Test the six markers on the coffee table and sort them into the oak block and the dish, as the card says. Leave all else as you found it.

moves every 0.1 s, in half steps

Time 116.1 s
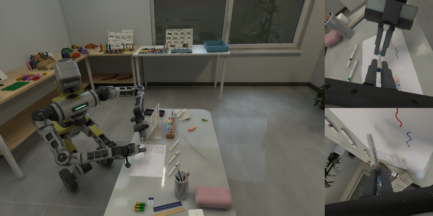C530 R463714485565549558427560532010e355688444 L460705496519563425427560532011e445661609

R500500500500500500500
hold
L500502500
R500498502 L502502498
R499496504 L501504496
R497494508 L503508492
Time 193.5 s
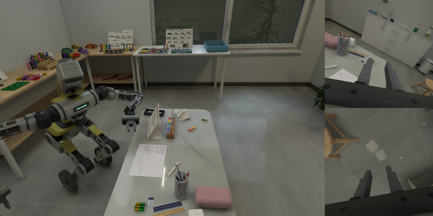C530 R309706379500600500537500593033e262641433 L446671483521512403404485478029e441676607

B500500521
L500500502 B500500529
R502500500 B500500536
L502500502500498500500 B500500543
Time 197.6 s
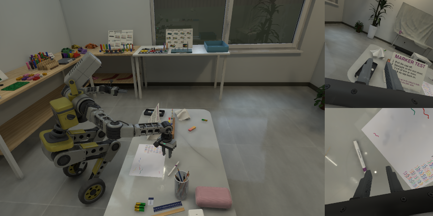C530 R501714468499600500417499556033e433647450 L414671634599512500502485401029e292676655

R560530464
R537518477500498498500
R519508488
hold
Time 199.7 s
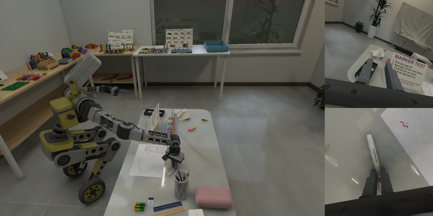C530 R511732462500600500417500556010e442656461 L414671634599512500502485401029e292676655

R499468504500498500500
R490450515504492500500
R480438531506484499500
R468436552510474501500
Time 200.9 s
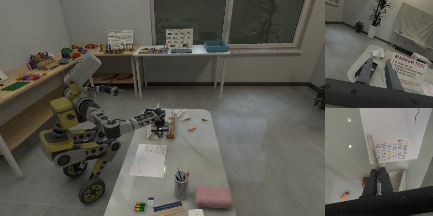C530 R487698503498596526400500495010e429644448 L414671634599512500502485401029e292676655

R453460594517464492500
R454462598519464492500
R454464600519466490500
R454466602519466488500
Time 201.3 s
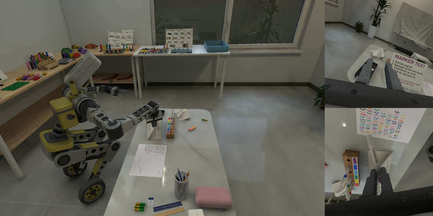C530 R478691522497593537404508472010e431645449 L414671634599512500502485401029e292676655

R452466605519466488500
R451470609518466486500
R451472613518466484500
R452472617518466484500
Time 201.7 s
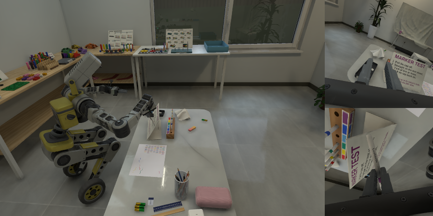C530 R466684549496587549418526448010e438648456 L414671634599512500502485401029e292676655

R452474619518468484500
R452476619518468482500e546514565
R452480619520470479500
R452482621520470479500
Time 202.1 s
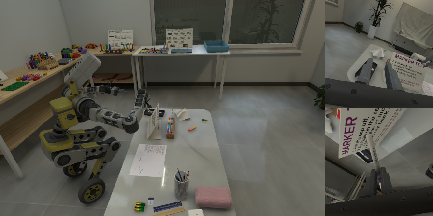C530 R457679572495581558435542437010e448651471 L414671634599512500502485401029e292676655

R454484620520470479500
R455484622519472477500
R453488627519474477500e525510606
R454490631519474475500e518506611
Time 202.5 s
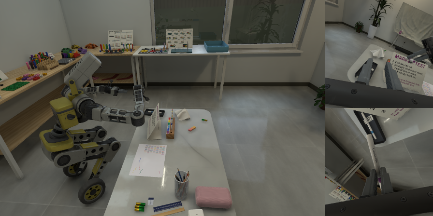C530 R445676603494572569461562432010e456655493 L414671634599512500502485401029e292676655

R456492630519474473500e508508614
R457494628517476476500e498512613
R460496620517480478500e490506602
R469498590514486482500
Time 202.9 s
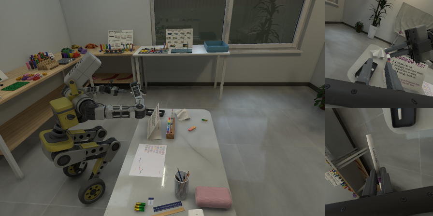C530 R437674627493565576483574435010e456657517 L414671634599512500502485401029e292676655

R481500559508490487500
R494500529
R501500508502498498500
hold
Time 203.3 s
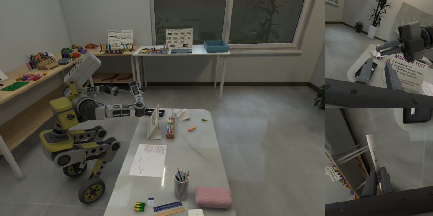C530 R434674635493562578490577437010e454657524 L414671634599512500502485401029e292676655

hold
hold
B500500496
B500500489
R500500500 B500500482
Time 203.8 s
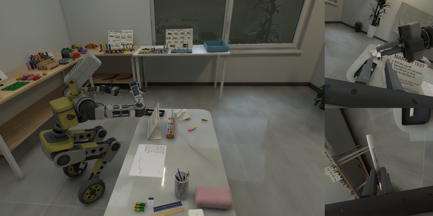C530 R435674634494562578490577437010e454657522 L415671633599512499501485401029e293676656

B500500474
R500500500 B500500467
R502500498 L502500498 B500500460
B500500454
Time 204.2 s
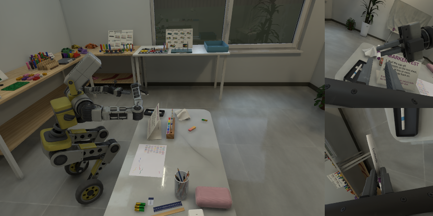C530 R443674625501562578485577439010e452657511 L423671626599512491493485401029e305676659

R500500500500502500500 B500500447
R500500500 B500500441
B500500436
B500500432
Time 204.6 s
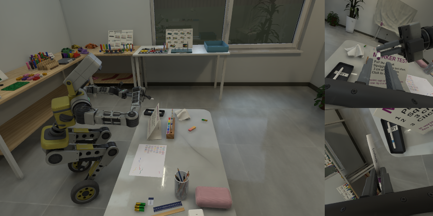C530 R458674603516562576473577443010e445657491 L438671608595512472474485405029e327676663

B500500428
B500500424
R500500498 B500500422
B500500420
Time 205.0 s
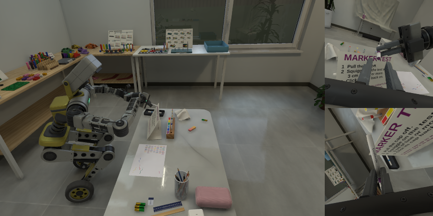C530 R469674573533562571460577451010e432657467 L451671583586512451453485413029e355676662

L500500498 B500500418
B500500417
L500500500 B500500417
B500500418
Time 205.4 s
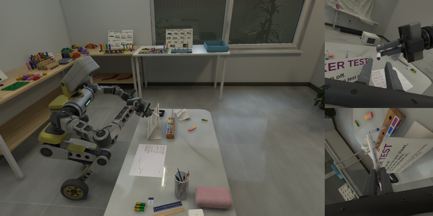C530 R474674543548562562450577461010e411657445 L458671556573512433435485426029e386676653

B500500419
B500500422
B500500425
B500500428
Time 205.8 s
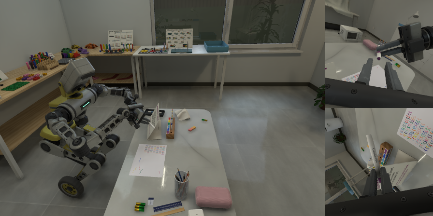C530 R470674506563562547442577475010e386657430 L459671522553512416417485446029e412676638

B500500431
B500500436
B500500442
R502500502 B500500448
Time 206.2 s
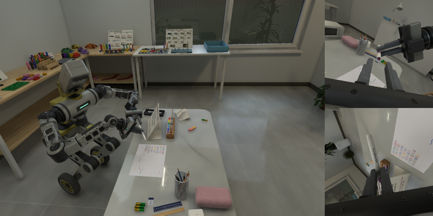C530 R461674480571562533438577487010e364657423 L453671499535512407408485463029e430676621

L500500502 B500500454
B500500460
B500500467
B500500474
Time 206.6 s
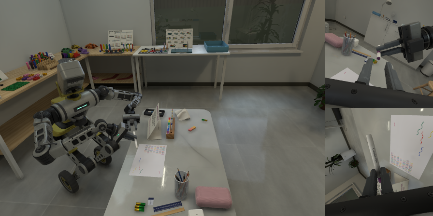C530 R453674465574562524437577495010e350657420 L447671484523512404404485475029e439676609

B500500482
R500500502 L500500502 B500500489
hold
hold
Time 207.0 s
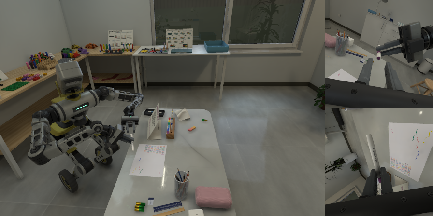C530 R450674461575562521437577498010e345657420 L445671481519512403403485479029e442676605

R500506500 L501506494
R500512500 L502516486
R500522500 L505526473
R498530502 L507534463
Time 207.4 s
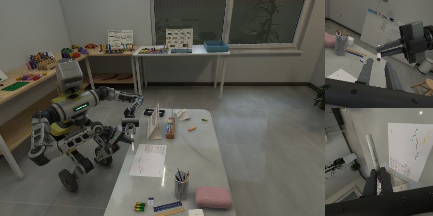C530 R450677461575562521437577497010e345658420 L446675477519512403403485479029e442679602

R498534502 L509540459
R500530500 L507540461500502500500
R500524500500498500500 L506530469
R500516498 L504518479
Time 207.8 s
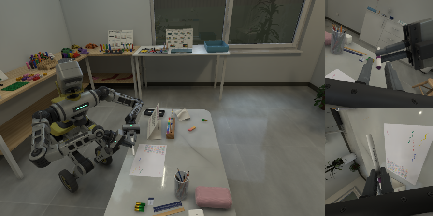C530 R450683462575562522437577497010e344662420 L447682469518512402403485480029e441685594

R500506500 L502508488
R500502500 L501504492500500500472
L501500496
hold
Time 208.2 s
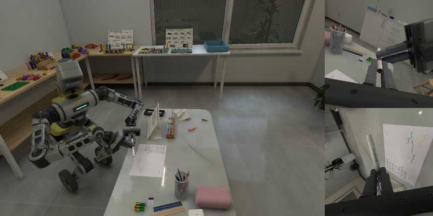C530 R450684461575562522437577497010e344662420 L448684467519512402403485480011e441686592

hold
hold
R500500498 L499500504
R501502492 L497498508
R504502479 L496498517
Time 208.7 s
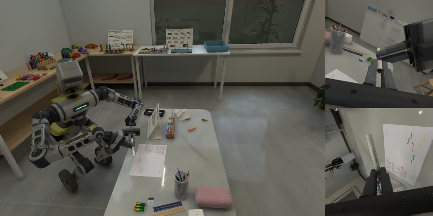C530 R450684460575562522437577497010e344662420 L447683468519512403403485480011e441686593

R505504473 L497498525
R510510481494496497500 L501502528504500500500
R513518490483488494500 L510510529510498501500
R521534509464476488500 L524528531520496502500
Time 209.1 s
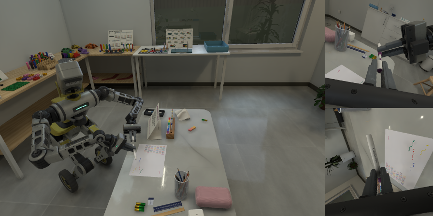C530 R452686457575562522439578490010e344663420 L448684474519516403403486479011e441683599

R528550529447462482500e528504515 L540546533531496502500
R533562542435454480500 L553566534536494502500
R536566548427450479500 L557582535540494501500
R537574552425450479500 L555598538543494503500
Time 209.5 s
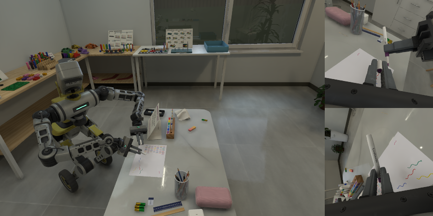C530 R460701467578560518466564431010e351665425 L460701482523543413405492471011e445672602

R537576552425450481500 L555606538541494503500
R532576548431454482500e547512539 L551614534538494501500e510492481
R527572541440462485500 L544610531534496502500
R519560526458474489500 L531588522524498501500
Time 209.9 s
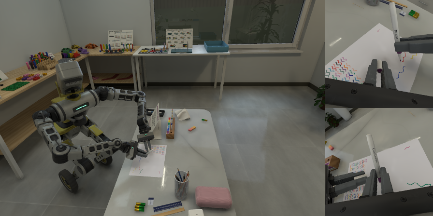C530 R466716475580558514497528404010e361668433 L469722489525564427406498467011e447670598

R512546515477486495500 L516564512512498501500
R507530505490494499500 L507538505506498501500
R504518501 L502520502
R502510498500500500500
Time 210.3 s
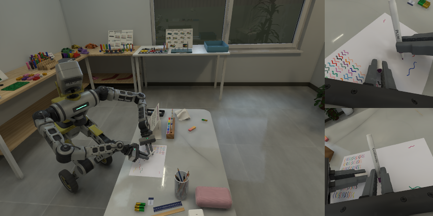C530 R468723477580558513504517402010e363672437 L472731490525568431406500466011e447672596

R500506500 L498512502
R502504500
hold
hold
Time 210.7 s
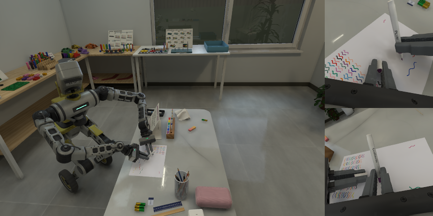C530 R468723478580558514504517402010e363672437 L472731490525567431406500466011e447672596

R493504495
R489504489
R494504485
R504504483
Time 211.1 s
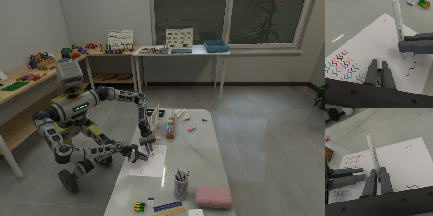C530 R467723476581558514504518402010e362672436 L472731490525567431406500466011e447672596

R508504483
R508502483
R500502484
R491502489
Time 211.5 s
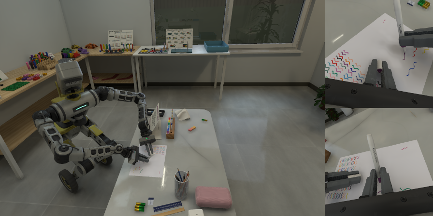C530 R468723472581558513504517402010e362671435 L472731490525567431406500466011e447672596

R487502490
R489502489
R497502488
R504502485
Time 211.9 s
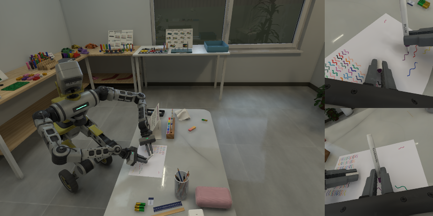C530 R466723470581558514504517402010e360671433 L472731490525567431406500466011e447672596

R508502483
R508502485
R500502486e497488494
R493502489 L498510502
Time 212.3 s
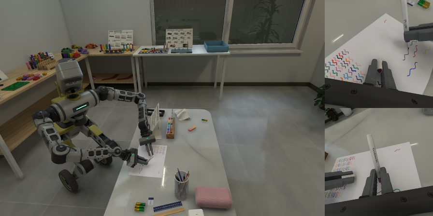C530 R467723467581558513504517402010e360669433 L472731490525568431406500466011e447672596

R491494493 L498504502
R494484497504502501500 L496492500500500500500
R492462497516510502500 L487460494492502499500
R485442492531520506500 L478422485482502498500
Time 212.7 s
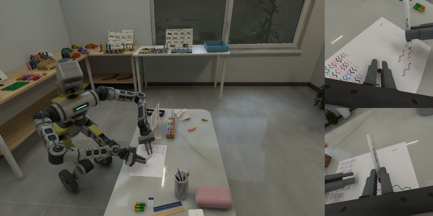C530 R465718465580558514498526403010e358667430 L470725489525565428406499466011e447671597

R476426483550532512500 L464392472472502499500
R471420477566544516500e466470468 L451380466464504498500
R469420474575550519500e462478470 L443382461459506497500
R469422474577550521500e463484474 L443394461457506497500
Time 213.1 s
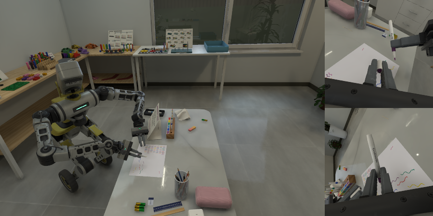C530 R459703461578560516468561427010e350662423 L461703483524546415405493470011e445671602

R469426474577550521500e465486478 L441406461455508497500
R469430478573550521500 L445422464458508499500
R474442485559542519500 L455442465466506498500
R479458495544532515500 L468464468474504499500
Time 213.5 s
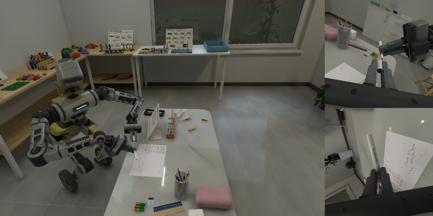C530 R452688456576562521441579483010e343659419 L449685475519519404403486478011e442681600

R488478503525518507500 L483482478484502500500
R495492507510506503500 L494494487
R499498504
hold
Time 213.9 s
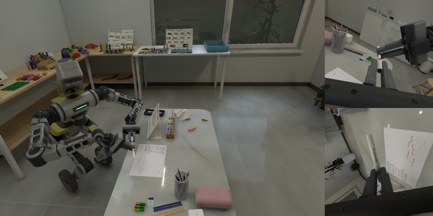C530 R451685457575562523437578497010e342658419 L447683471519512402403485480011e440685597

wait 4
R500502502
hold
hold
hold
R500498502 L501500496
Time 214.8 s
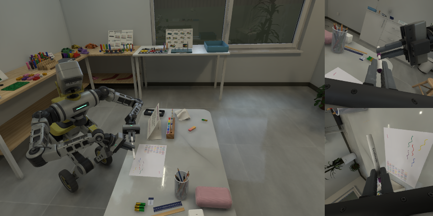C530 R451685457575562522437578497010e343659419 L447683471519512402403485480011e440685597

R499498506500502500500 L501500492
R499498510498502500500 L501502488
R498498514498502500500 L502502486
R496498517 L504502485
